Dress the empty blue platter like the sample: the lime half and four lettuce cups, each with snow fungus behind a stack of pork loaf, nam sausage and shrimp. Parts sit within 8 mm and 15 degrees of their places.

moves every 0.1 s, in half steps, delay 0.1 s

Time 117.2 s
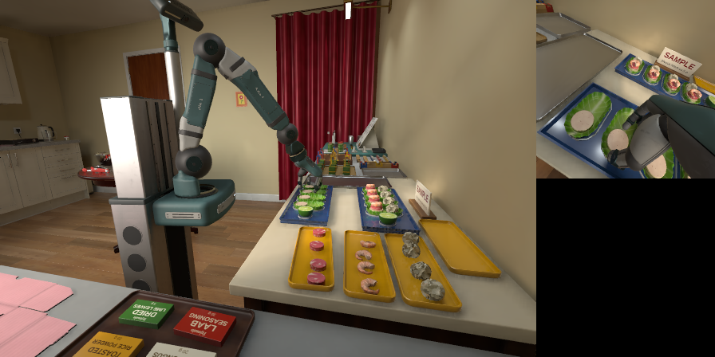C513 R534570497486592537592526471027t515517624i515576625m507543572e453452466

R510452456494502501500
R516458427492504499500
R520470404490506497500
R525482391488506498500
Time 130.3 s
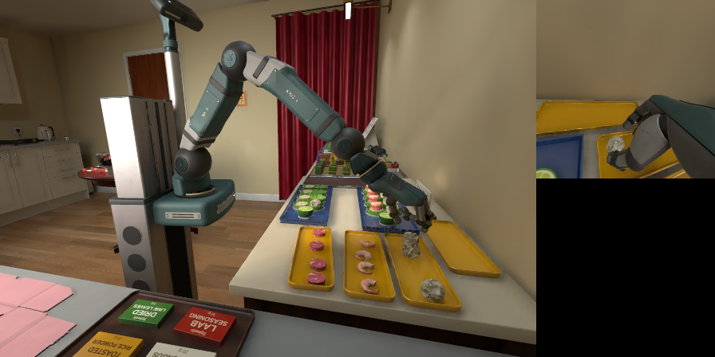C513 R577566393531593522557500418029t515516625i515577626m506544574e479466437

R500522498
R500528500
R500526500
R500524500
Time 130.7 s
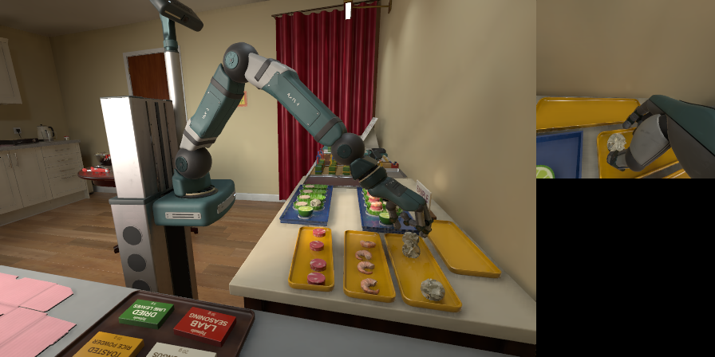C513 R577570393531593522557500418029t515516625i515577626m506544574e481468436

R500520500
hold
hold
hold
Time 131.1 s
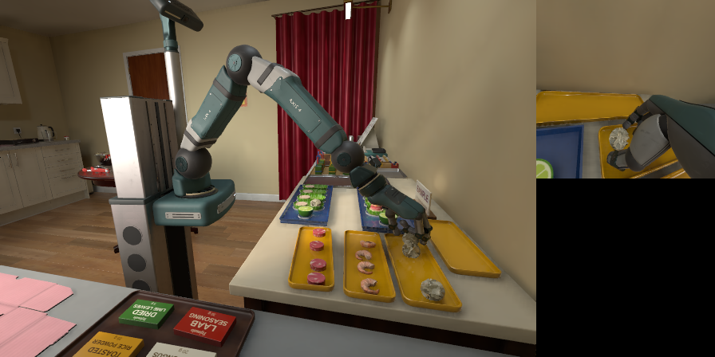C513 R577574393531593522557500418029t515516625i515577626m506544574e483469435

Rt501507500i500495500
hold
Ri499495500
Rt500505500i500494500
